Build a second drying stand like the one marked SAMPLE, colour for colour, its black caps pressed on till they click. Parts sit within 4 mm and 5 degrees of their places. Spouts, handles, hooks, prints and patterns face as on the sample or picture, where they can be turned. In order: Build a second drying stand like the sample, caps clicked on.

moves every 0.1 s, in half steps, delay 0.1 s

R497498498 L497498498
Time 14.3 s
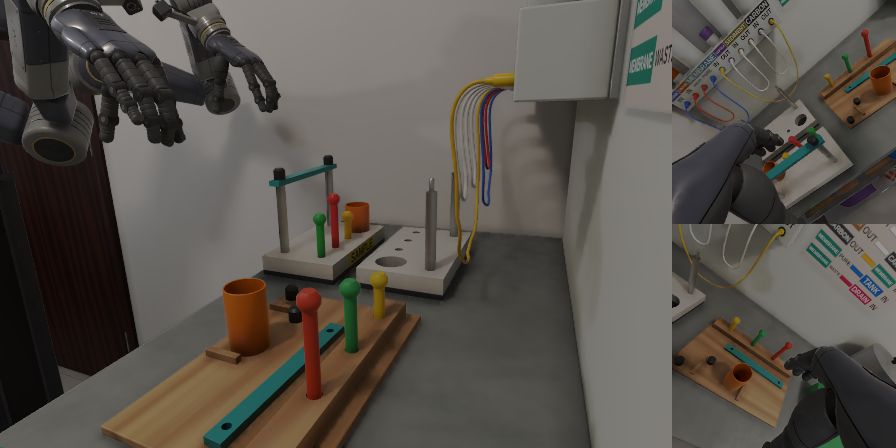C516 R440509382500600500588500453096t515488623i521606624m504606625r487607622l472604602e382509437 L453502469500600499412501547096t515512623i521394624m504394625r487393622l472396602e422492548

B501501495
B504503481
R498500499 B508505463
B512507449
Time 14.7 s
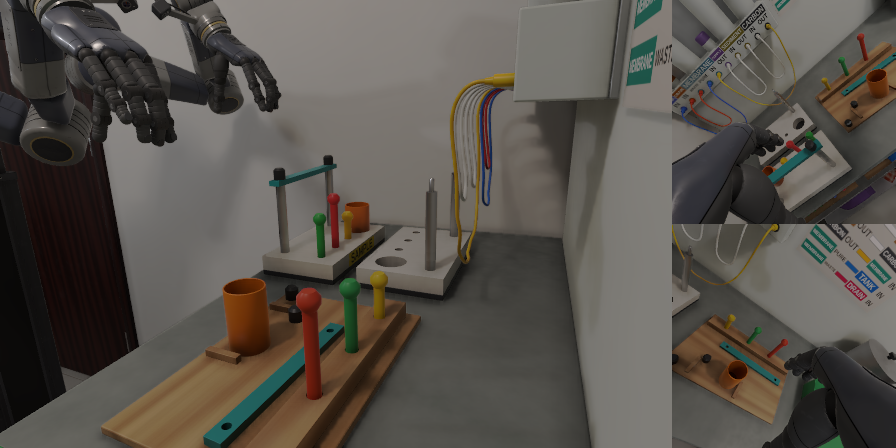C516 R437509376500600500585500448096t515488623i521606624m504606625r487607622l472604602e383509434 L455502463500600499415501552096t515512623i521394624m504394625r487393622l472396602e430492543

B514508441
L498500499 B514509438
B512508442
B510507453
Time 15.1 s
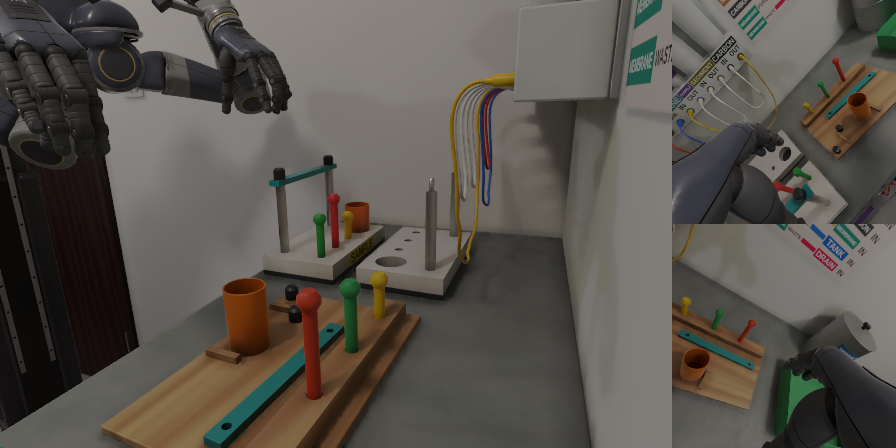C516 R429510358499600500575501433096t515488623i521606624m504606625r487607622l472604602e385509425 L462503440500600499425500567096t515512623i521394624m504394625r487393622l472396602e451492524

B507504468
B503502486
hold
hold
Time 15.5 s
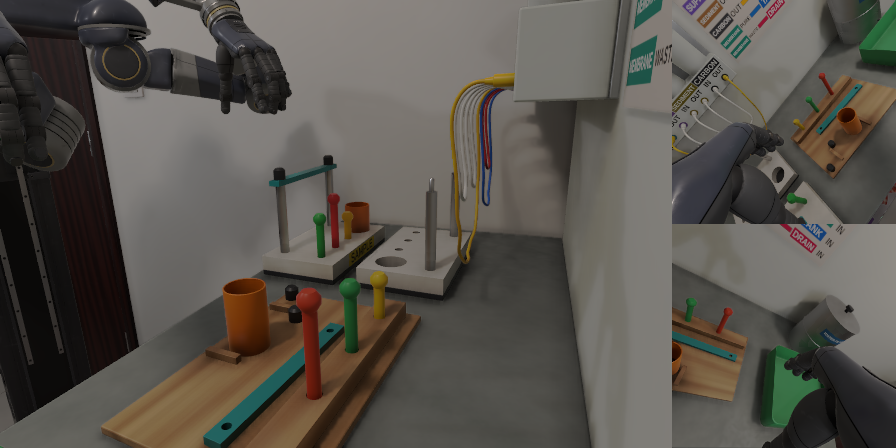C516 R425509352500600500571500429096t515488623i521606624m504606625r487607622l472604602e385509422 L462502432500600499429500571096t515512623i521394624m504394625r487393622l472396602e456492517

L497498500
hold
hold
hold
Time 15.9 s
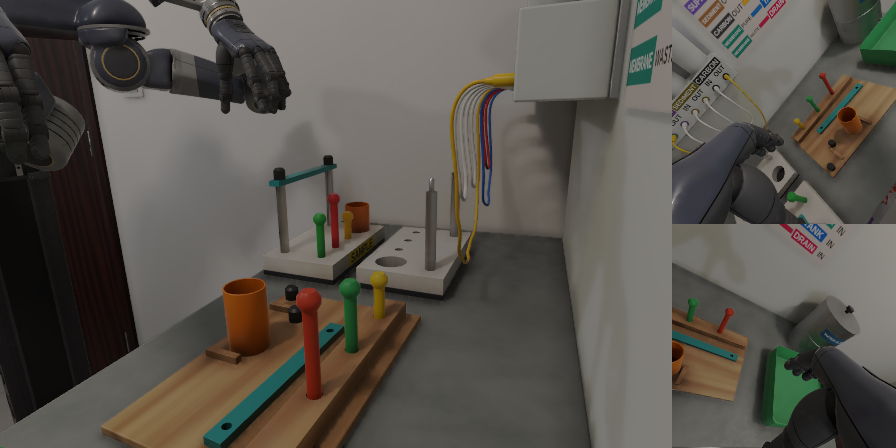C516 R425509353500600500571500429096t515488623i521606624m504606625r487607622l472604602e385509422 L463502433500600499429500571096t515512623i521394624m504394625r487393622l472396602e456492517

hold
hold
hold
Li501500500r500507501l500501501
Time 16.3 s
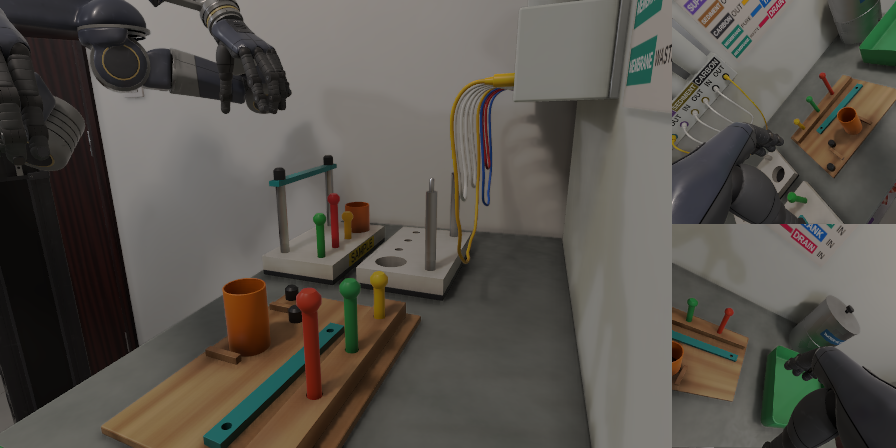C516 R425509353500600500571500429096t515488623i521606624m504606625r487607622l472604602e385509422 L462502433500600499429501571096t515512623i521394624m504394625r487393622l472396602e456492517

Li502500500m501500500r500533498l502518507
Li502500500m502500500r501561474l505549500
Lr502555453l507563474
Lr500531450l504544454
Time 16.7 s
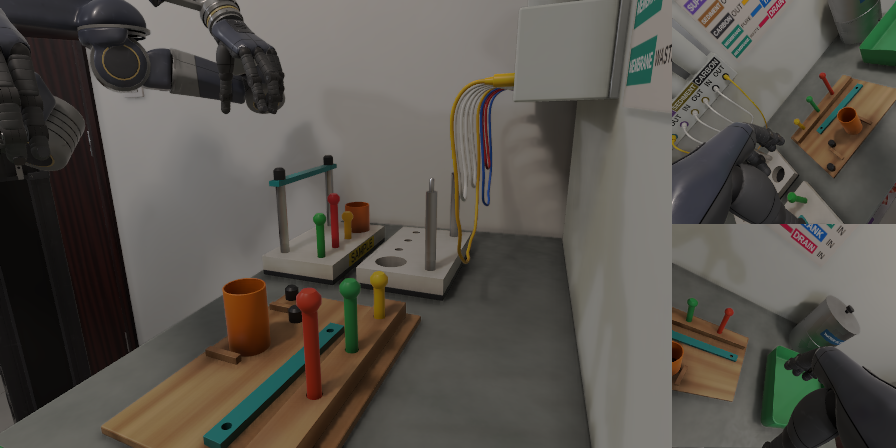C516 R425509353500600500571500429096t515488623i521606624m504606625r487607622l472604602e385509422 L463502433500600499429500571096t515512623i523394624m506394625r489453598l477445602e456492517

Li501500500r501508472l501516460
Lr501501492l500501481
Lr501500498l500500494
R495494494 L497490493t500493501i500511501m500508500r500500496l501500496
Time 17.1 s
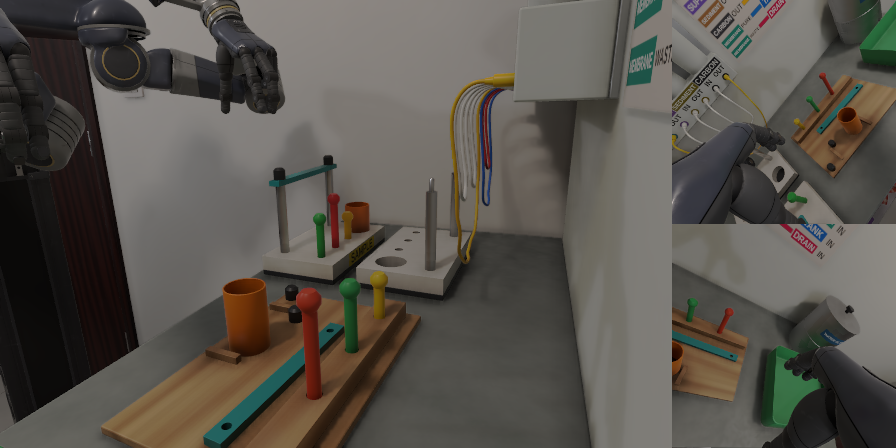C516 R425509353500600500571500429096t515488623i521606624m504606625r487607622l472604602e385509422 L463502433500600499429500571096t515512623i524395624m506394625r490460570l478462562e456492517

R487480484 L498474482t500488501i500515501m500512500
R481466472 L500470458500498500500t500488501i500514500m500512500
R475454458 L503484426500496500500t500488500i500504500m500511500
R475454456 L505510406501496498500t500494500i500503500m500505500
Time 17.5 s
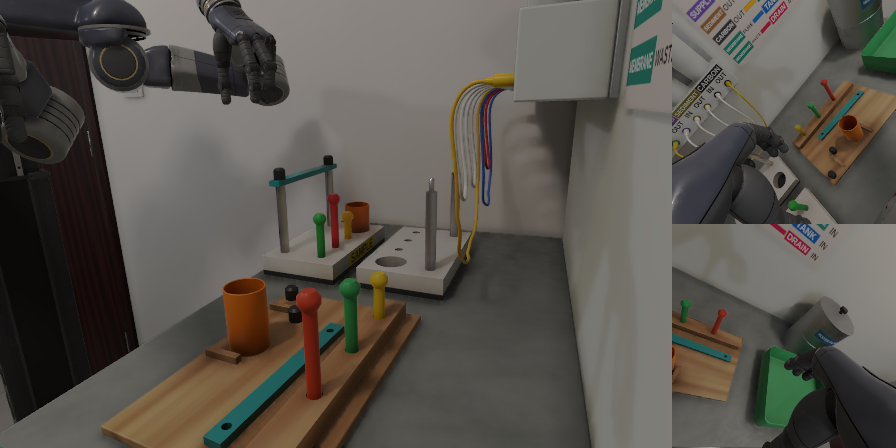C516 R422502347500600500571500429096t515488623i521606624m504606625r487607622l472604602e389504416 L463498424499600499428500570075t515499624i524410625m506407625r490460566l479461559e462486507

R478462465 L506538404501496498500t500495500m500505500e525494425
R485474480 L506560411498494499500t500494500i500505500m500502500r500499499e516510435
R492486494 L503572422498494499500t500499500i500501500e511526439
L503580429498494499500e506532443
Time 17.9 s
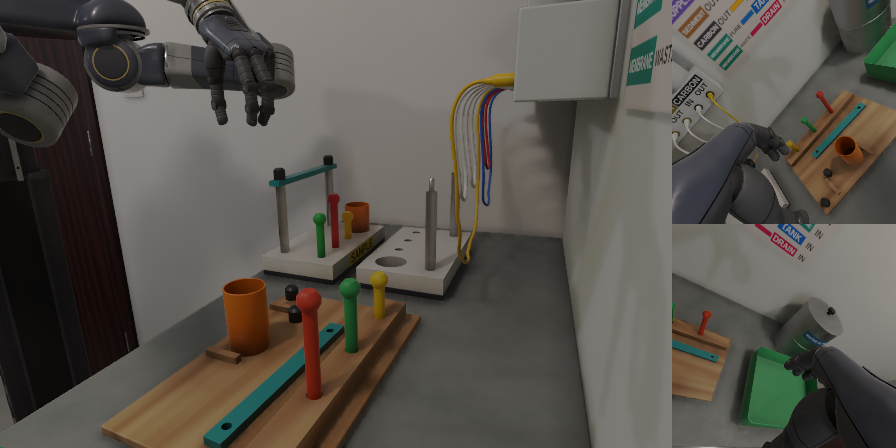C516 R419497342500600500571500429096t515488623i521606624m504606625r487607622l472604602e391499411 L465510403500600500426500567065t515492624i524413625m506412625r490460566l479461559e466487492

L503584429498494499500e502536445
L503586429498496499500e499534446
L504588432498496499500
L503588436500496497500
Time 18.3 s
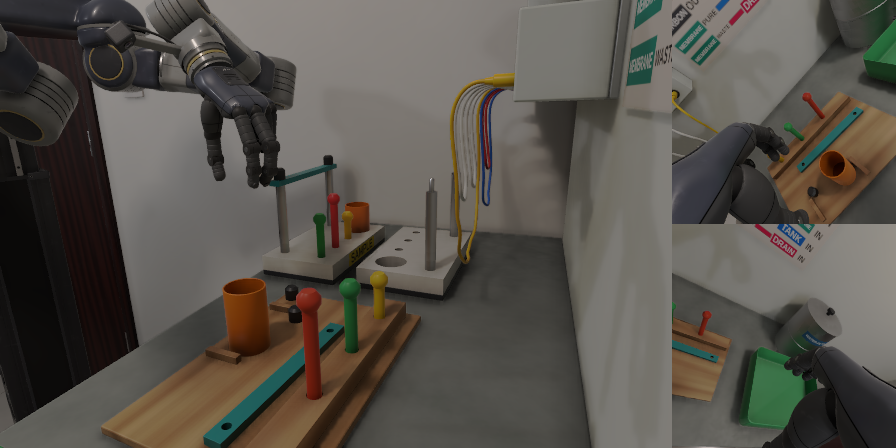C516 R419497342500600500571500429096t515488623i521606624m504606625r487607622l472604602e391499412 L467529388500600500423500564067t515494624i524412625m506412625r490459566l479461559e466494480

L502590445500496500500
L500584458500496500500e488538465
L500568476e489530480
L500544490498498499500e493520493
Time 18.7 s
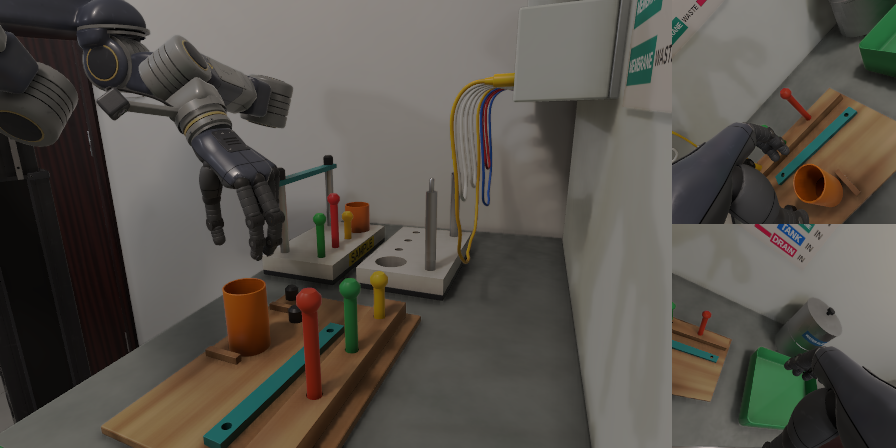C516 R419497342500600500571500429096t515488623i521606624m504606625r487607622l472604602e391499412 L468546378500600501422499562067t515494624i524412625m506412625r490459566l479461559e464502472

L498518499
hold
hold
L497500500
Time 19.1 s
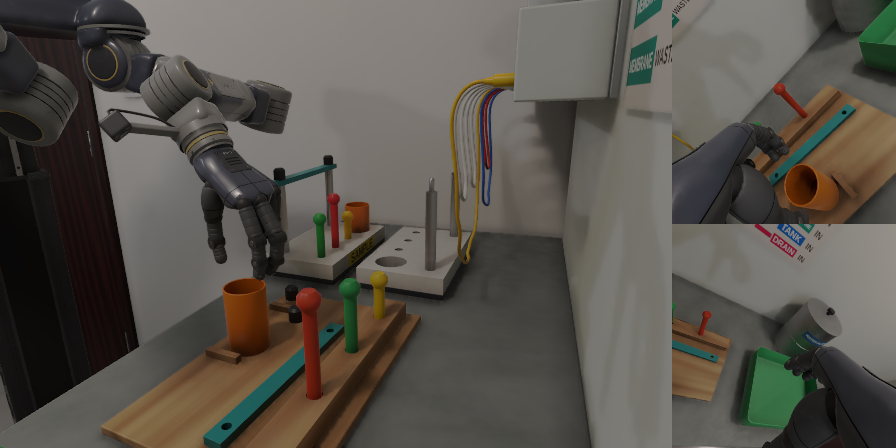C516 R419497342500600500571500429096t515488623i521606624m504606625r487607622l472604602e391499412 L468549378500600500421500562067t515494624i524412625m506412625r490459566l479461559e464503472

hold
hold
R493498500 L494498501
hold
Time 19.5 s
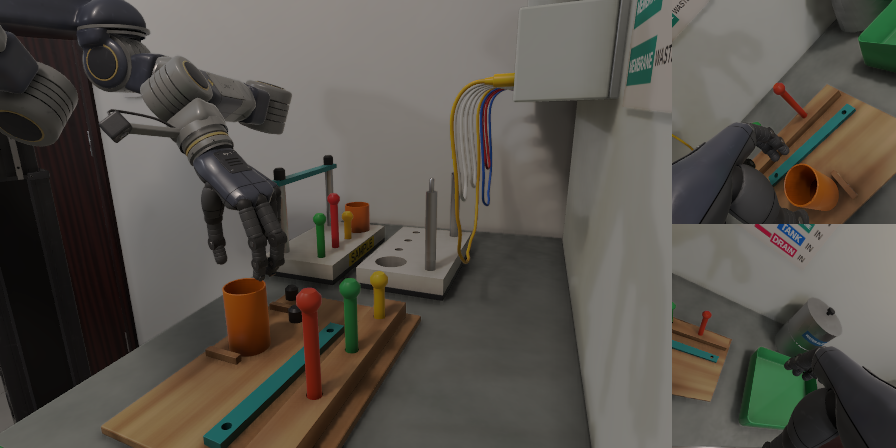C516 R419497342500600500571500429096t515488623i521606624m504606625r487607622l472604602e391499412 L468549378500600500421500562067t515494624i524412625m506412625r490459566l479461559e464503472

hold
hold
L498514499
L498532499500502500500
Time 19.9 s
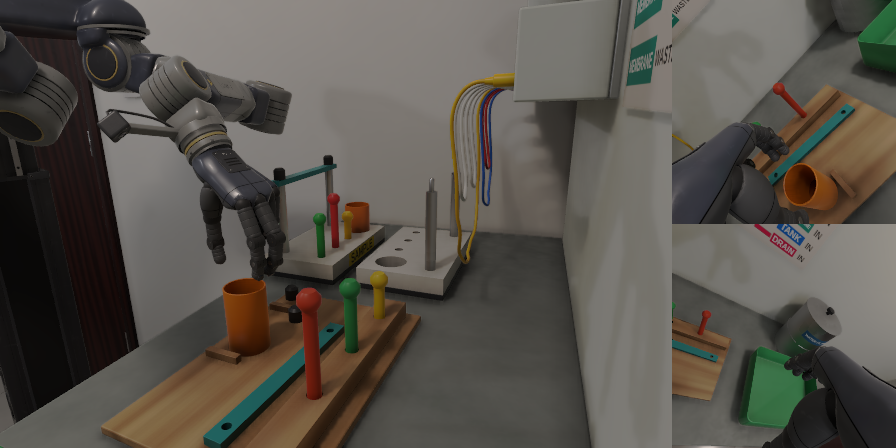C516 R419497342500600500571500429096t515488623i521606624m504606625r487607622l472604602e391499411 L468550378500600500421500562067t515494624i524412625m506412625r490459566l479461559e463504472

L498540499r500500501
L499536502t500496500i500504500m500504500
L499530502t500495500i500505500m500505500
L497524500t500495500i500505500m500505500
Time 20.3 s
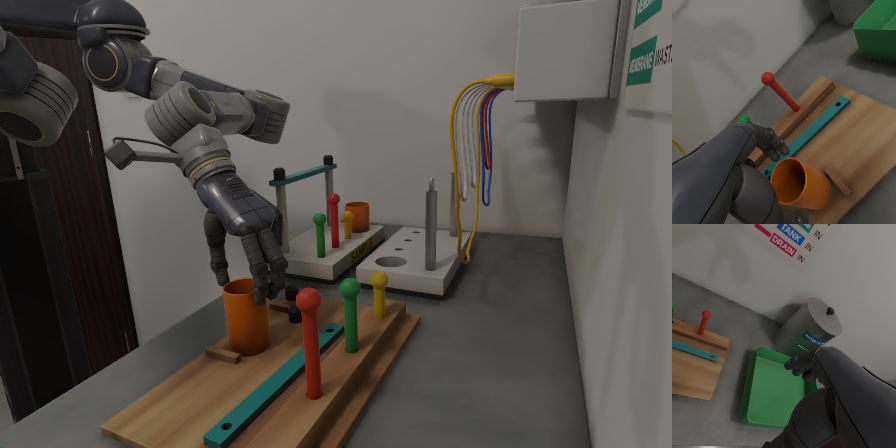C516 R419497342500600500571500429096t515488623i521606624m504606625r487607622l472604602e391499411 L468559378500600500422500563061t515491624i524415625m506415625r490460566l479461559e462508472

L497512500t500495500i500505500m501505500
Lt500496500i500505500m501505500
Lt500496500i500505500m500505500
Lt500496500i500505500m500505500
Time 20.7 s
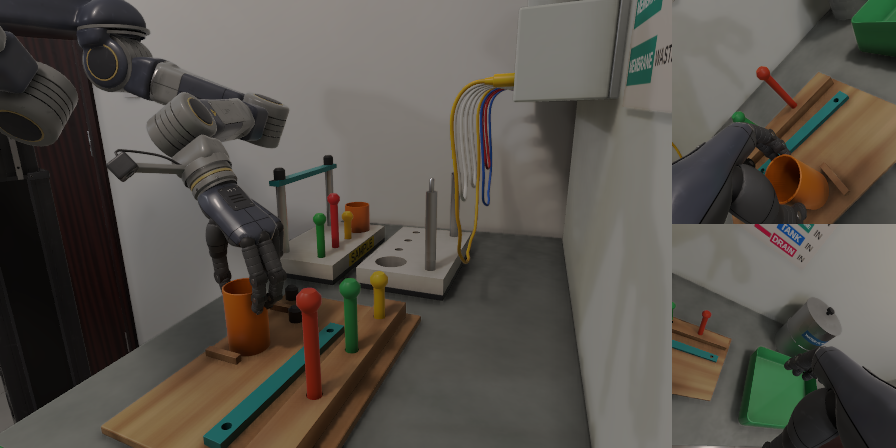C516 R419497342500600500571500429096t515488623i521606624m504606625r487607622l472604602e391499411 L468560378500600500422500562051t515487624i524421625m507421625r490460566l479461559e461509473

Lt500501500i500501500m500505500
Lt500499500m500501500
Lt500491499i499504499m500503499r500500498l500500499
Lt501482498i499508499m500506498r500500497l501500498
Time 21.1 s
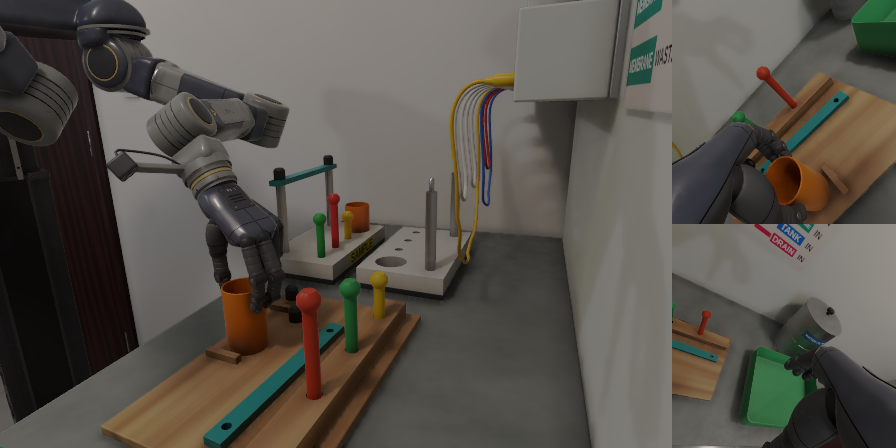C516 R419497342500600500571500429096t515488623i521606624m504606625r487607622l472604602e391499411 L468560378500600500422500562049t515487624i524422625m506423626r490460566l479461559e461509473

L497496500t501478496i499510498m500509497l501500497
L497478500r500500497e505486496
L502458504500498500500t501479496i499511498m500511497r500500497l501500497e509474497
L517442521500492500500r500500497e511472512
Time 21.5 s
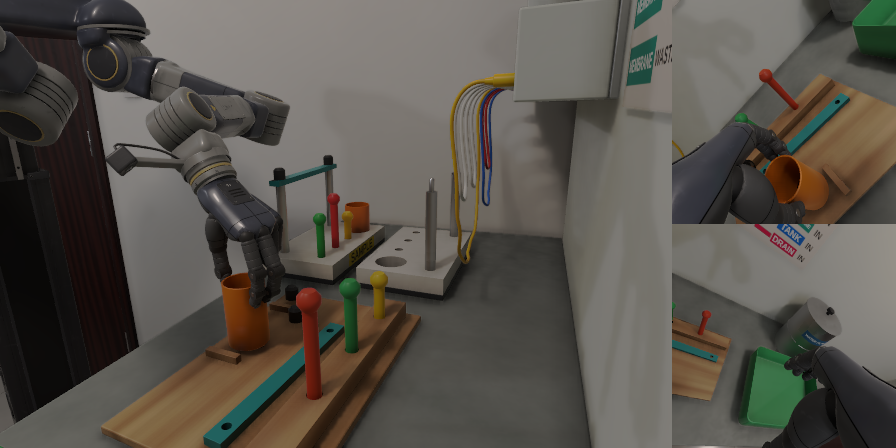C516 R419497342500600500571500429096t515488623i521606624m504606625r487607622l472604602e391499411 L468556378500600500422500562047t515484624i524423625m506423625r490460562l479461556e462506473

L535438541500486500500r500500497l500499498e513470531
L550444557500480500500r500500497l500500498
L560454568501478498500
L563464573501476498500r500499497l500499498
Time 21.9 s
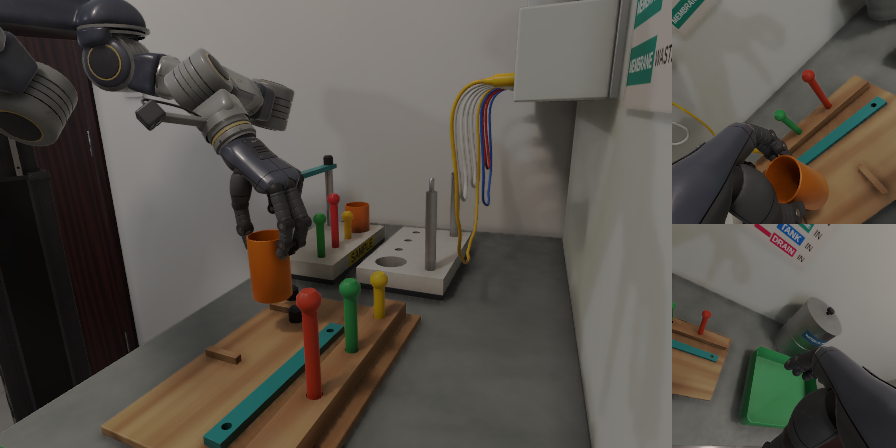C516 R419497342500600500571500429096t515488623i521606624m504606625r487607622l472604602e391499411 L479544390500600500414500551047t515485624i524423625m507423625r490460559l479461553e464502482

L567472576500474500500e499488553
L567478576500474500500e498486552
L567482576500472500500e496488548
L567484576500472500500r499499499l500499499
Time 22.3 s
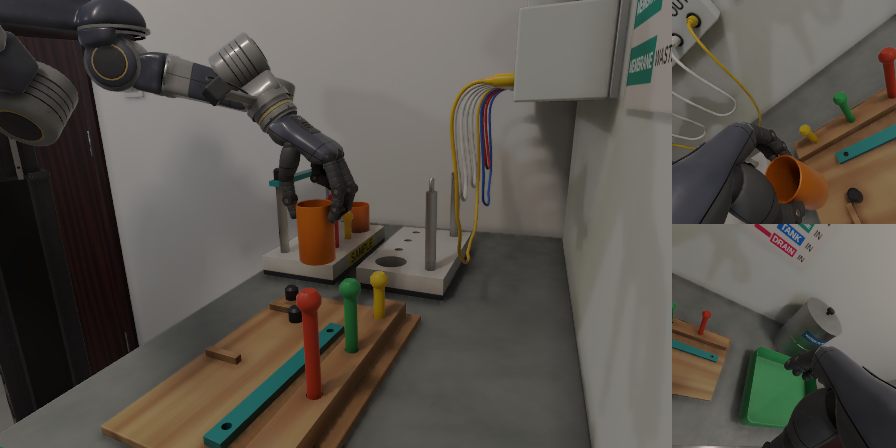C516 R419497342500600500571500429096t515488623i521606624m504606625r487607622l472604602e391499411 L494539407500600500405500532047t515485624i524423625m507423625r490459557l479460552e464499494

L569488575501472498500
L569496575501474498500e492498533
L569506572500476500500t502479497r500498499e491500530
L568518567500478500500e491504523
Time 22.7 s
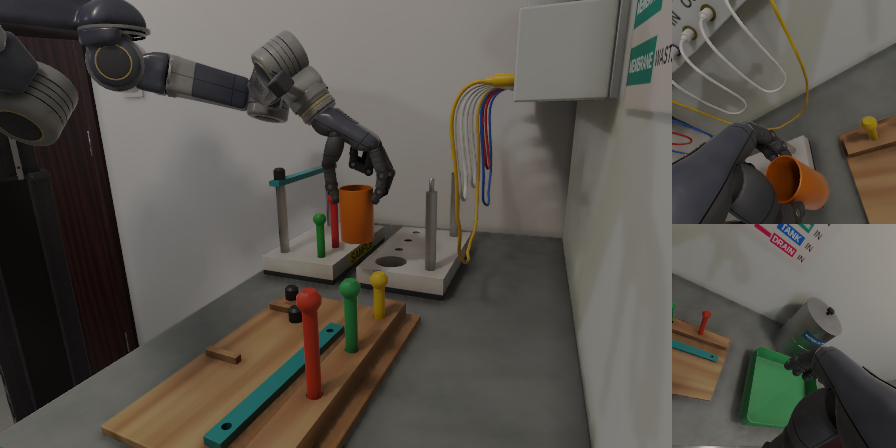C516 R419497342500600500571500429096t515488623i521606624m504606625r487607622l472604602e391499411 L510539424500600500401500513047t515485624i524423625m507423625r490458556l478459551e461499502

L562532555501482498500e492510514
L542538534501488498500
L521536515501492498500
L508520503
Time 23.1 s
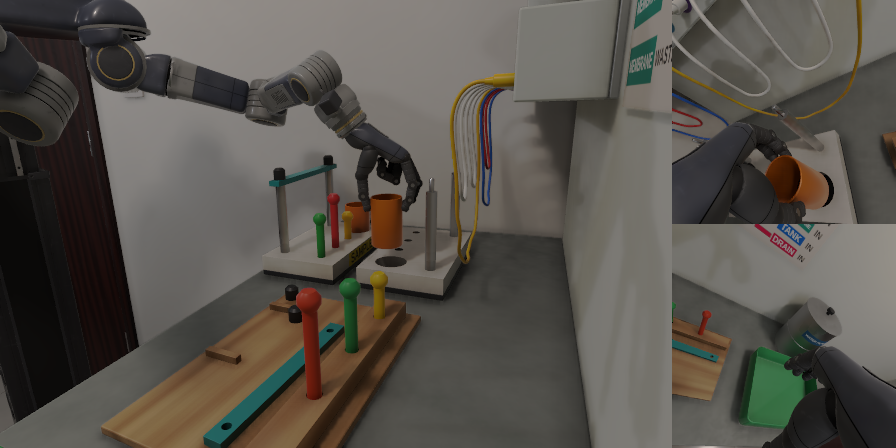C516 R419497342500600500571500429096t515488623i521606624m504606625r487607622l472604602e391499411 L520547432500600500400500502047t515485625i524423625m507423625r490457556l478459551e460502504

hold
hold
hold
hold
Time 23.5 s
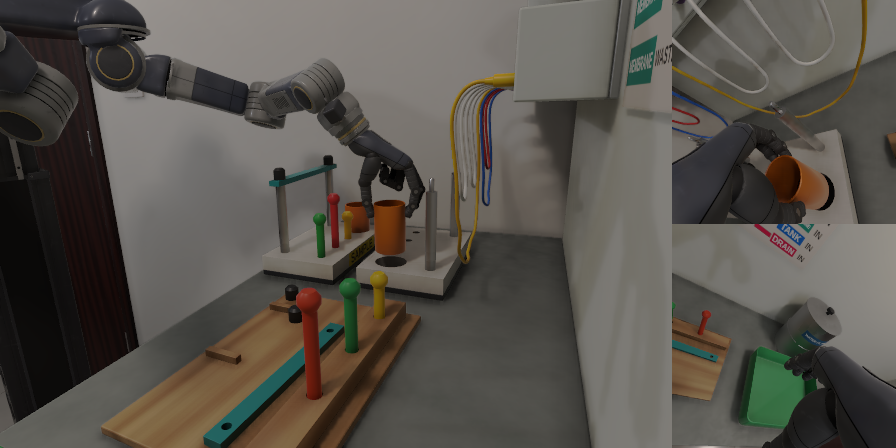C516 R419497342500600500571500429096t515488623i521606624m504606625r487607622l472604602e391499411 L521548432500600500400500502047t515485625i524423625m507423625r490457556l478459551e460502504

hold
L496496499
L496494499
hold
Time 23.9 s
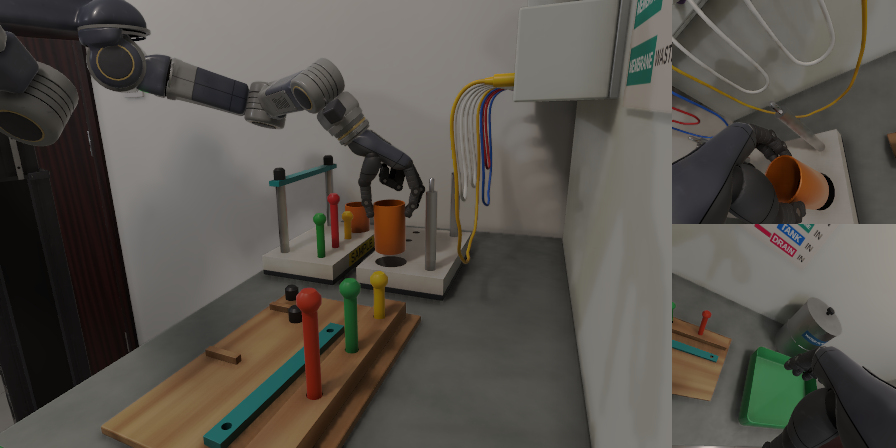C516 R419497342500600500571500429096t515488623i521606624m504606625r487607622l472604602e391499411 L520548432500600500400500502047t515485625i524423625m507423625r490457556l478459551e460502504

hold
hold
L500510500499500502500
L502522501498500503500
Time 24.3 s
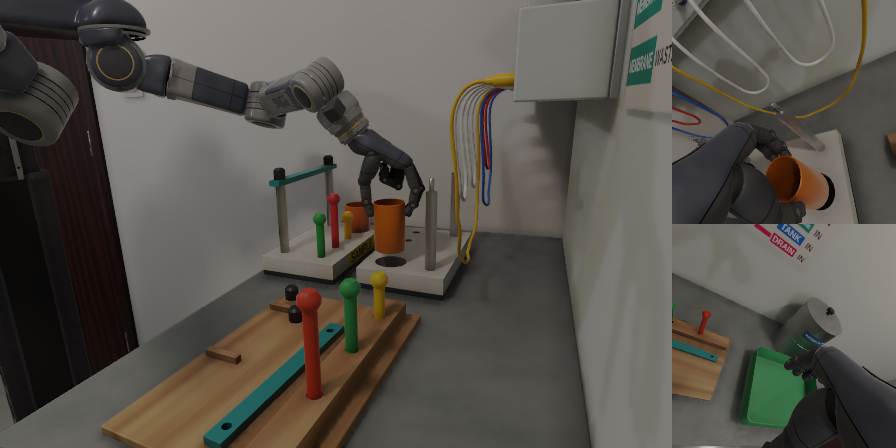C516 R419497342500600500571500429096t515488623i521606624m504606625r487607622l472604602e391499411 L521548432500600500400500502047t515485625i524423625m507423625r490457556l478459551e460503504

L500524500
L498518499
L496514499
L497510500
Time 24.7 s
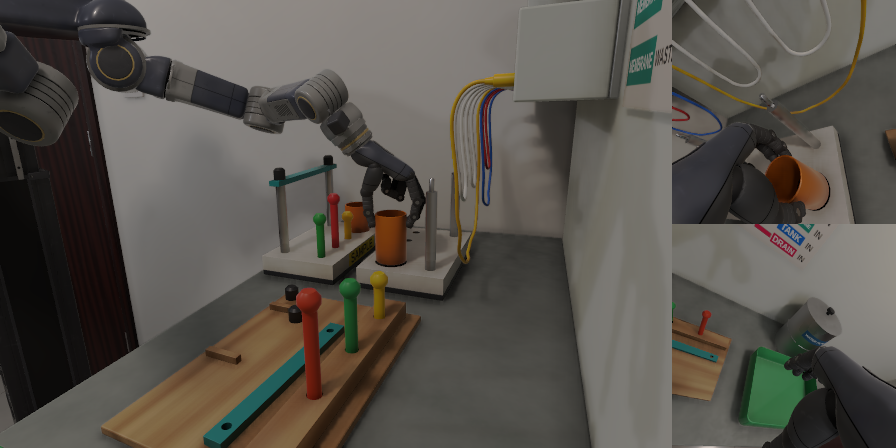C516 R419497342500600500571500429096t515488623i521606624m504606625r487607622l472604602e391499411 L521553432499600499400499502047t515485625i524423625m507423625r490457556l478459551e459505503

L497508500
L497508500
hold
hold
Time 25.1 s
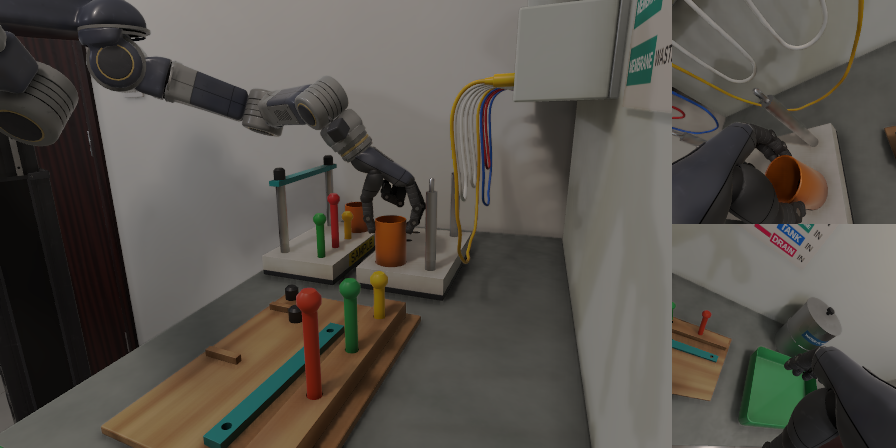C516 R419497342500600500571500429096t515488623i521606624m504606625r487607622l472604602e391499411 L521555432499600499400499502047t515485625i524423625m507423625r490457556l478459551e459506503

hold
L497506500e502498497
L496516499e501502496
L497520500e498508496
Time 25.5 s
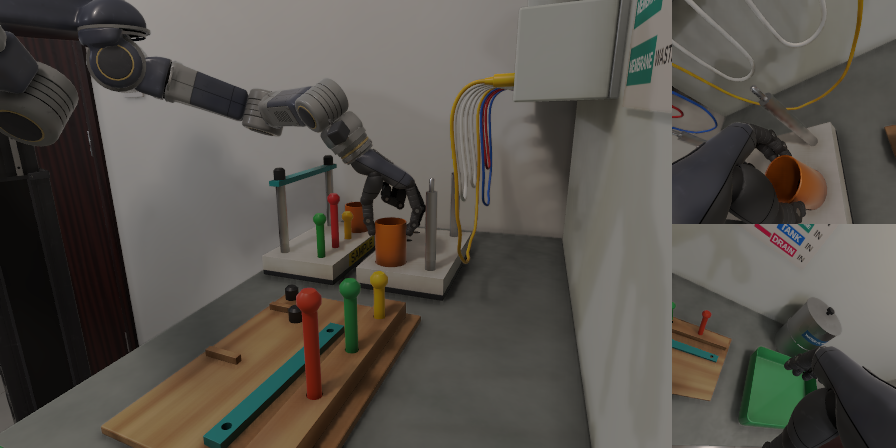C516 R419497342500600500571500429096t515488623i521606624m504606625r487607622l472604602e391499411 L521557432499600499400499502047t515485625i524423625m507423625r490457556l478459551e459506503

L497520500t501484497i499508499m500508498e498510496
L497512500t500495500i500503500m500503500
Lt500501500i500499500m500499500
Lt500502500i500498500m500498500
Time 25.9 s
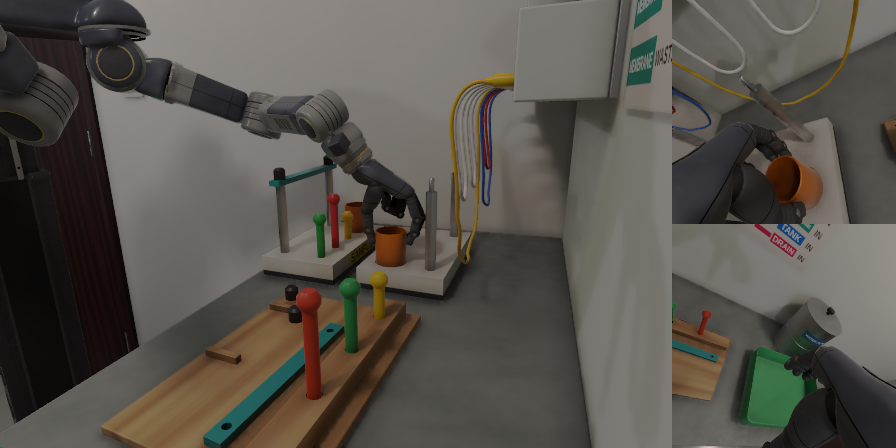C516 R419497342500600500571500429096t515488623i521606624m504606625r487607622l472604602e391499411 L521560432499600499400499502049t515486625i524423625m507422625r490457556l478459551e458508503

L496496499t500503500i500496500m500496500
L497478500500502500500t500504500i500496500m500496500
L496456499500506500500t500495500i499504500m500504500r500503510l501502509
L487442491500510500500t500493500m500505500
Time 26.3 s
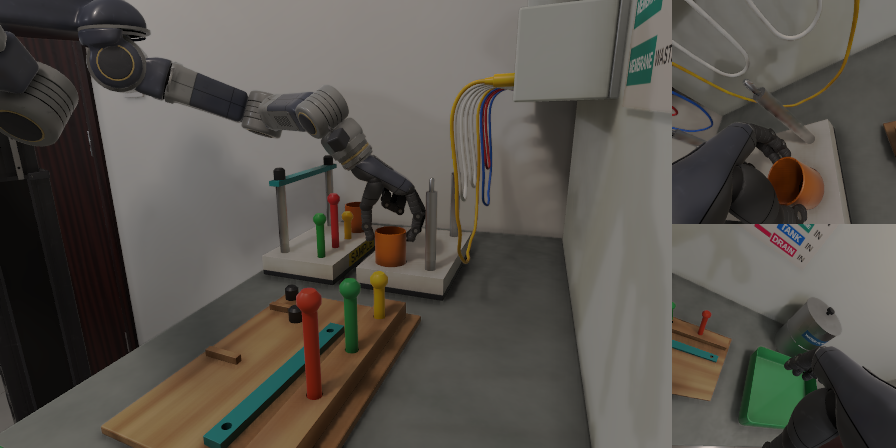C516 R419497342500600500571500429096t515488623i521606624m504606625r487607622l472604602e391499411 L521556432499600500400499504054t515489625i524419625m507419625r490458558l478459552e459506504

L474436477500514500500t500489500e511470498
L454440454501520498500t500495500i500504500m500505500e514472488
L439450433501526498500t500496500i500504500m500505500r500500501e514478476
L442466416500528500500t500497499i500501500m500502500e517484458
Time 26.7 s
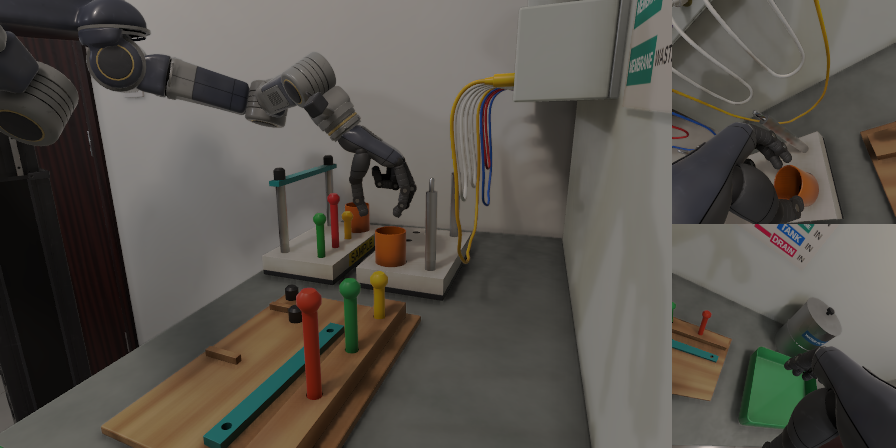C516 R419497342500600500571500429096t515488623i521606624m504606625r487607622l472604602e391499411 L512543423499600500402499519038t515480625i523426625m506427625r490460566l479461560e461501502

L455478403500528500500t501488498i500505500m500505499r500500498l500500498e520486440
L471494395500528500500t500498500i500501500m500501500r500501500l500501500e519490428
L484506394500526500500t500493499i500504500m500505499r500500499l500500499e514494420
L496518397498524499500t499505501i500499501m500499501r500500501l500500501e507500420
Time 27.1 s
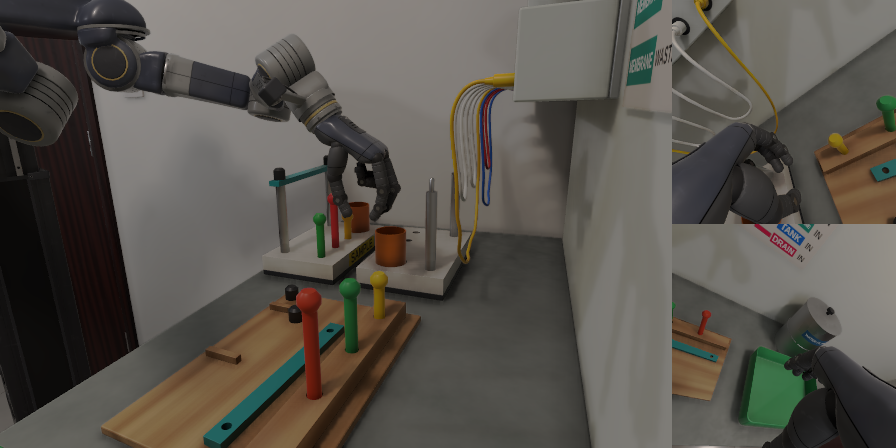C516 R419497342500600500571500429096t515488623i521606624m504606625r487607622l472604602e391499411 L506542400499600501408499539029t516473624i523429625m506430625r490460565l479461559e465498487

L508526408498522499500i500499500
L517532437498516499500i500499500
L518530467498510499500m500499500
L512518489
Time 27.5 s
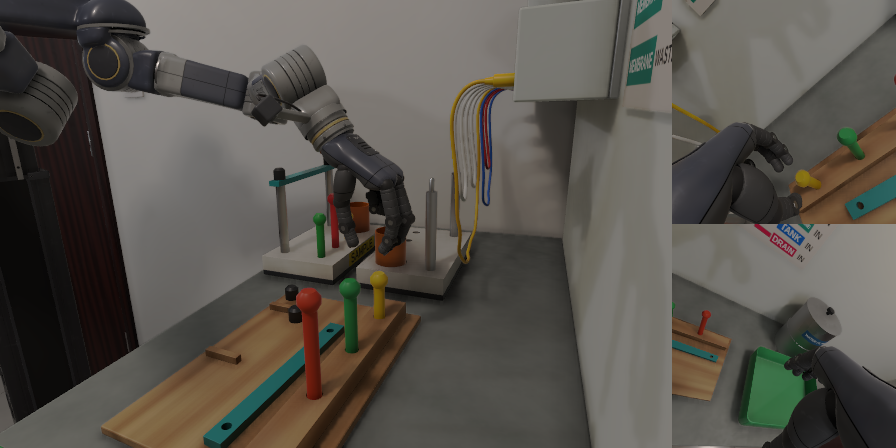C516 R419497341500600500571500429096t515488623i521606624m504606625r487607622l472604602e391499412 L510548385499600500413499550033t515477625i523429625m507429626r490460566l478461560e465500475

hold
L499498502
hold
L497502500
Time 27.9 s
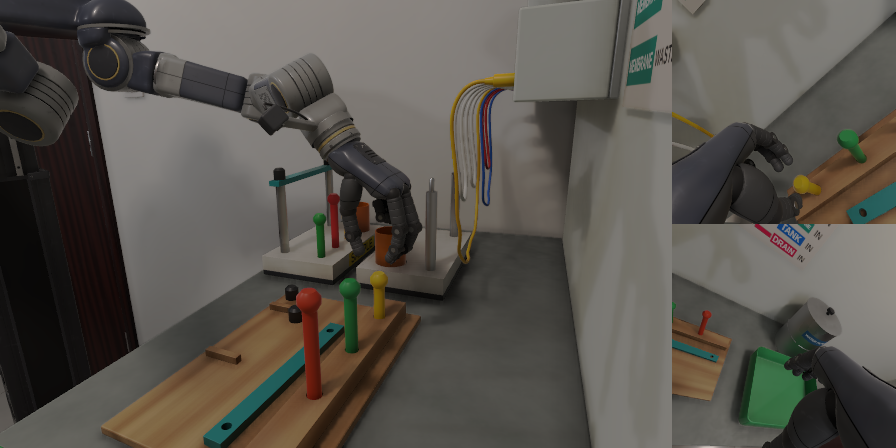C516 R419497342500600500571500429096t515488623i521606624m504606625r487607622l472604602e391499412 L510549385500600500414500550033t515477625i523429625m507429625r490460566l478461560e465500474

L500512500
L502524501501502498500
L502530501
L499530502t500495500i500504500m500505500
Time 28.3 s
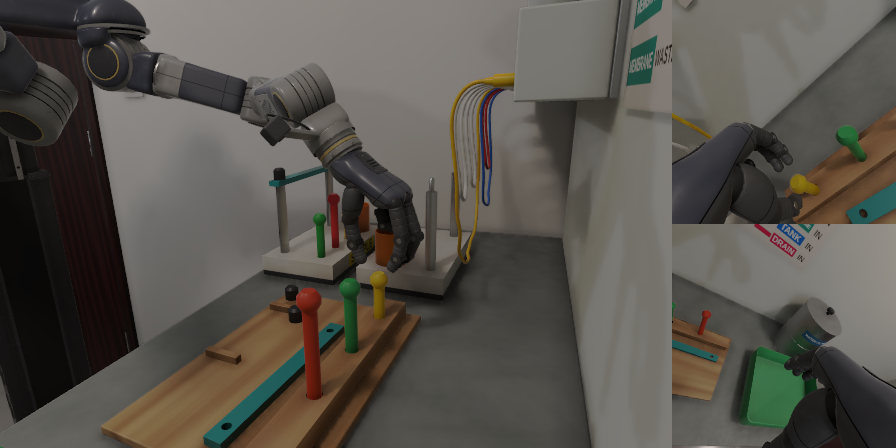C516 R419497342500600500571500429096t515488623i521606624m504606625r487607622l472604602e391499412 L511554385500600500414500551033t515477625i523429625m507429625r490460566l478461560e464502474

L497524500t500494500i500505500
L496518499t500494500i500505500m500505500e498502499
L496510499t500495500i500505500m500505500
Lt500495500i500505500m500505500
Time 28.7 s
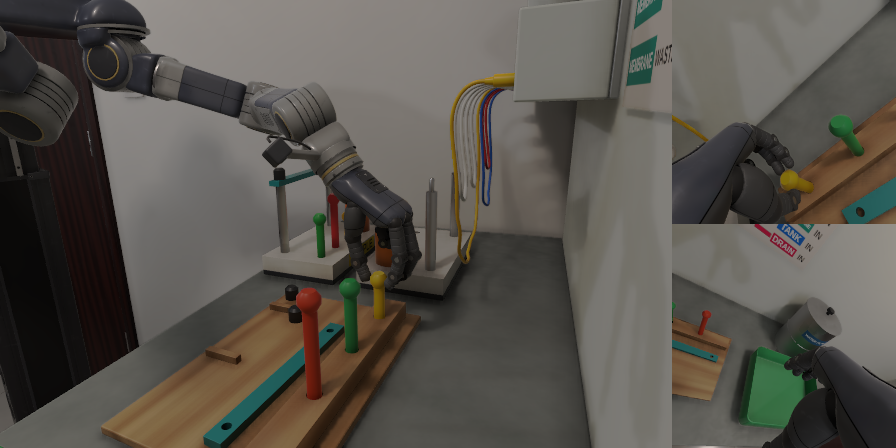C516 R419497342500600500571500429096t515488623i521606624m504606625r487607622l472604602e391499411 L511559385500600500414500551021t515471625i523434625m506435626r490460566l478461560e464504474

Li500505500m500506500
Lt500499500i500501500m500501500
Lt501493498i500502499m500503498l500500499
Lt501487496i499504498m499505497r500500497l501500497
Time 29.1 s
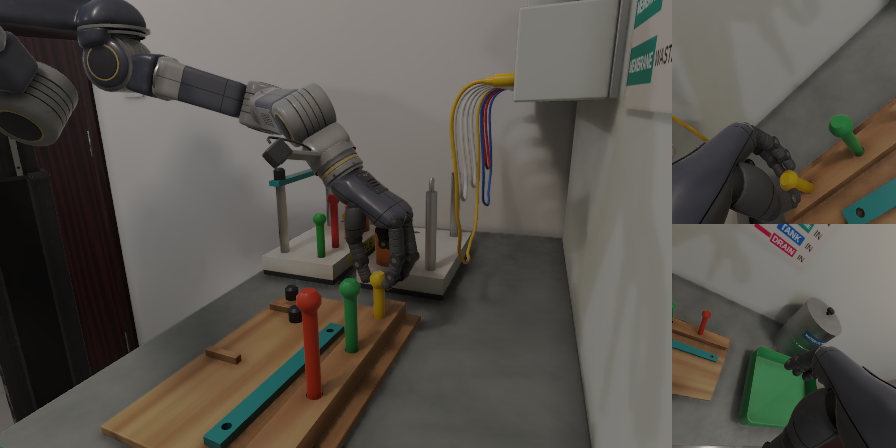C516 R419497342500600500571500429096t515488623i521606624m504606625r487607622l472604602e391499411 L511559385500600500414500551019t515471625i524437626m507437626r490460566l478461559e464504474

Lt501483495i499507498m499507497
Lt501485495r500500497
L497494500m500508497r500500497l501500498
L496478502i499508498l501500498
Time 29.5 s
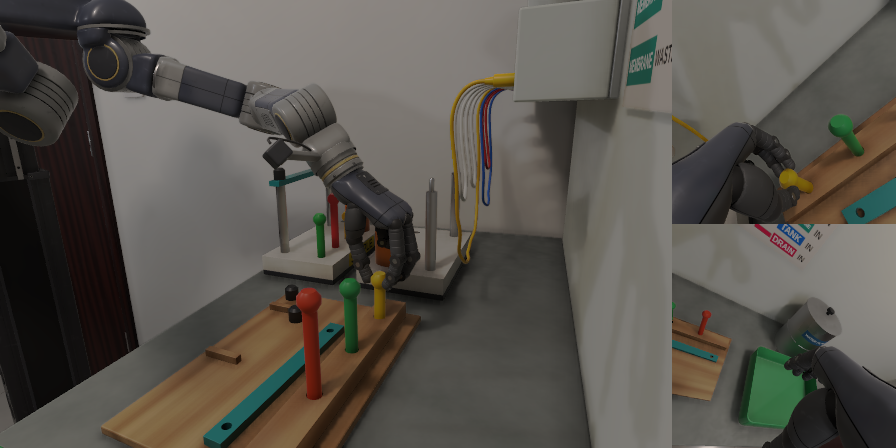C516 R419497342500600500571500429096t515488623i521606624m504606625r487607622l472604602e391499411 L511559385500600500414500551016t516468624i524437625m506437625r490460562l479461556e464504474

L498458503r500500497l500500498
L499442509t500486496r500500497l500500498
L502432521500498500500
L507432549500494500500i499507498r500499497l500499498e508474537
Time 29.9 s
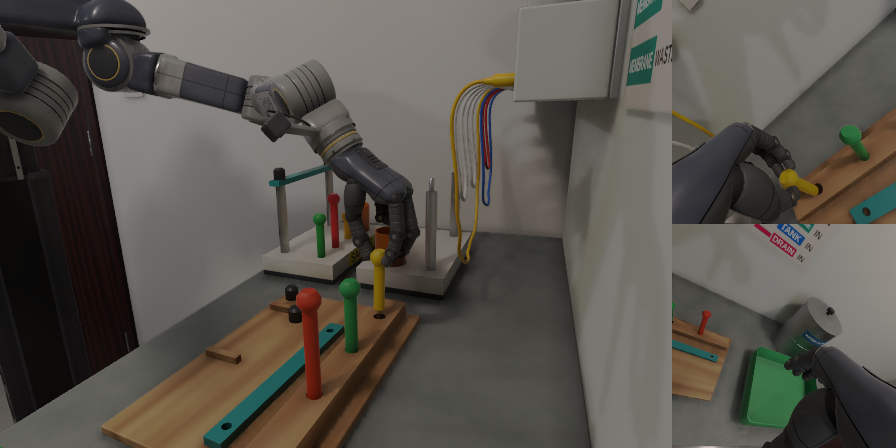C516 R419497342500600500571500429096t515488623i521606624m504606625r487607622l472604602e391499411 L512547387500600500414500551016t515469624i524437625m506437625r490460559l479461554e465499476

L513436575500494500500e506476558
L519446591500494500500e501482569
L520456597499492502500r500499499l500499499e495488570
L522464598499492502500e491490569
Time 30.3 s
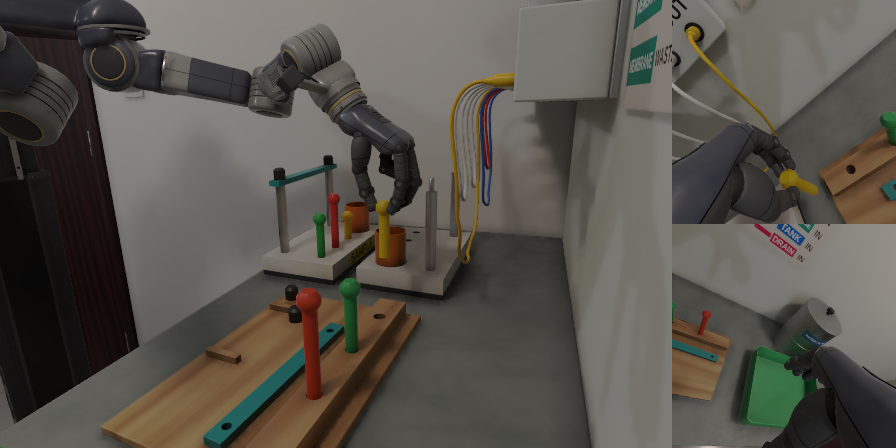C516 R419497342500600500571500429096t515488623i521606624m504606625r487607622l472604602e391499411 L516535406500600499411501546016t515469624i524438625m506437625r490459557l479460552e465495492

L522470598502492501500e486490569
L522476601502492501500r499499499l500499499e482492568
L522480601500490500500
L522494601500490500500
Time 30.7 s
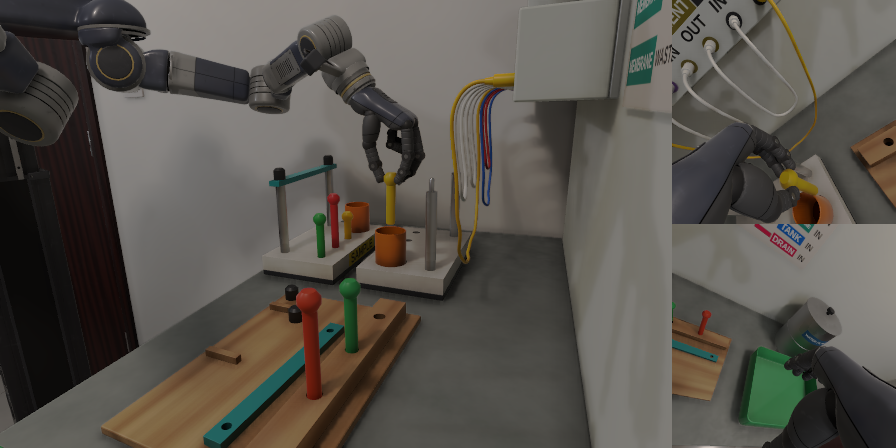C516 R419497342500600500571500429096t515488623i521606624m504606625r487607622l472604602e391499411 L521530428500600499408500540016t515469624i524438625m506437625r490458556l478458551e461494507

L521512600502492501500
L518540583500494500500e471524545
L514562561501494498500
L506562533
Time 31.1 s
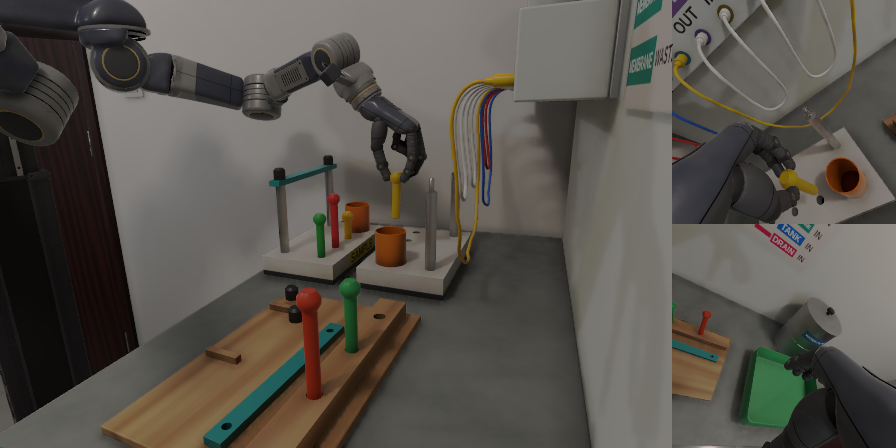C516 R419497342500600500571500429096t515488623i521606624m504606625r487607622l472604602e391499411 L526538447500600500406500535016t515469624i524438625m506437625r490458556l478458551e454500518

L499548512500498500500
L498526503500498500500
L497506500
hold
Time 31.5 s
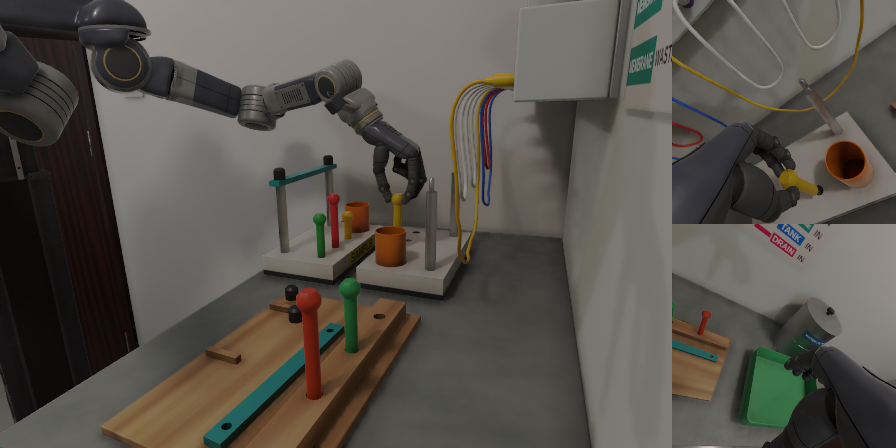C516 R419497342500600500571500429096t515488623i521606624m504606625r487607622l472604602e391499411 L526545448500600500406500534016t515469624i524438625m506437625r490458556l478458551e452504518

hold
L497506500498500496500
L500516500496500495500
L497520500
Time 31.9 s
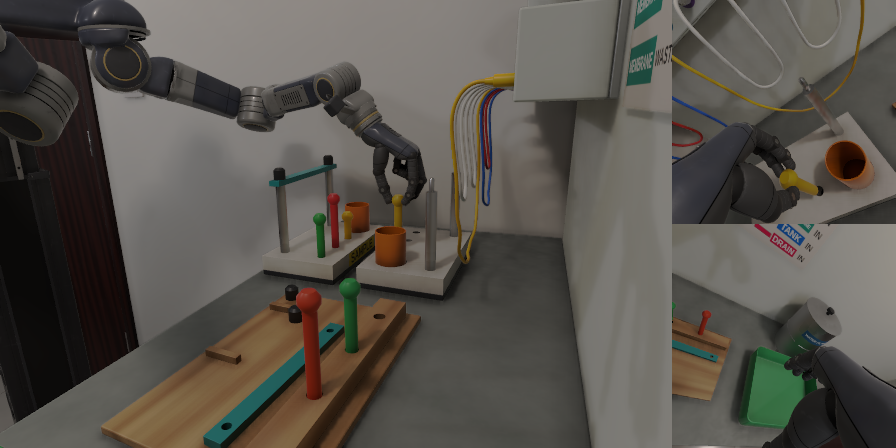C516 R419497342500600500571500429096t515488623i521606624m504606625r487607622l472604602e391499411 L526547448502600499406502534016t515469624i524438625m506437625r490458556l478458551e451505519

L497518500
L497516500
L497514500e500502497
L497510500
